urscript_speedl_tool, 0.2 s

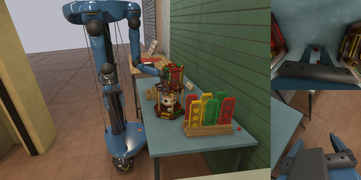R -154 439 746, 17 85 -49, -75 -22 -63, 94. L 258 665 1215, 28 95 -12, -39 0 -92, 32. Base. Camera 1447, -4 42 91, 100 9 0

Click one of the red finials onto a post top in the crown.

speedl(in_tool([0.000, 0.000, 0.000, 0.00, 0.00, 0.00]), a=5) # right
rq_move(0) # right
speedl(in_tool([0.003, 0.003, 0.004, 0.00, 0.00, 0.00]), a=5) # left
rq_move(168) # left
set_base([0.000, 0.000, 0.00])
